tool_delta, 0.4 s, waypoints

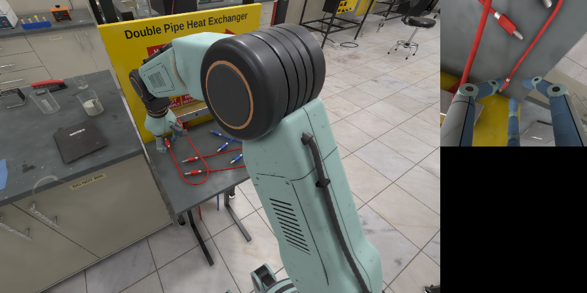R -190 482 484, -8 98 17, -89 0 -46, 38, tips 0 -27 147, 23 13 147, -24 13 147. Base. Head -31 46. Camera 1462, 0 72 69, 100 0 0

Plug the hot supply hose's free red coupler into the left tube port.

R507498544499500496501t500500500i500500500m500500500
